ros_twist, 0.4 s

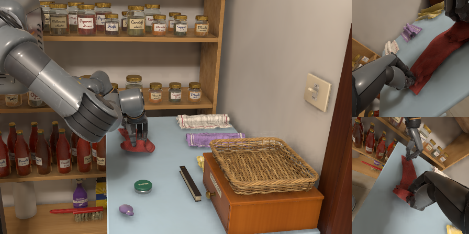R 418 85 51, 1 -3 -100, 27 96 -2, 3, tips 17 42 121, 25 61 124, 6 61 124, -13 56 121. L 400 314 20, 4 -1 -100, -100 8 -4, 0, tips 16 -44 123, 24 -50 125, 6 -47 125, -13 -47 121. Base. Camera 342 -1144 630, 17 92 -36, 99 -16 4

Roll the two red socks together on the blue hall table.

right_twist: {linear: {x: 0.007, y: 0.042, z: 0.051}, angular: {x: -0.21, y: 0.04, z: 0.07}}
right_gripper: {position: 0.000}
right_thumb: {thumb_x: 0.000, thumb_y: 0.000, thumb_z: 0.000}
right_index: {index_x: 0.000, index_y: 0.000, index_z: 0.000}
right_middle: {middle_x: 0.000, middle_y: 0.000, middle_z: 0.000}
right_ring: {ring_x: 0.001, ring_y: -0.003, ring_z: -0.001}
left_twist: {linear: {x: 0.000, y: 0.000, z: 0.000}, angular: {x: 0.00, y: 0.00, z: 0.00}}
left_gripper: {position: 0.000}
left_thumb: {thumb_x: 0.000, thumb_y: 0.000, thumb_z: 0.000}
left_index: {index_x: 0.000, index_y: 0.000, index_z: 0.000}
left_middle: {middle_x: 0.000, middle_y: 0.000, middle_z: 0.000}
left_ring: {ring_x: 0.000, ring_y: 0.000, ring_z: 0.000}
cmd_vel: {linear: {x: 0.000, y: 0.000}, angular: {z: 0.000}}
